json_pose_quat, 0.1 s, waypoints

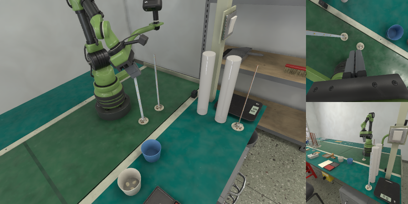R 191 23 1007, 33 28 -90, 64 -77 0, 1. Camera 627 -333 1313, -55 55 -63, 75 65 -9
{"arm": {"position": [0.191, 0.023, 1.007], "rotation": [0.077, -0.918, -0.331, -0.206], "gripper": 0.001}}

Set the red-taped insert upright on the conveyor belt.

{"arm": {"position": [0.191, 0.023, 1.006], "rotation": [0.077, -0.918, -0.332, -0.205], "gripper": 0.000}}
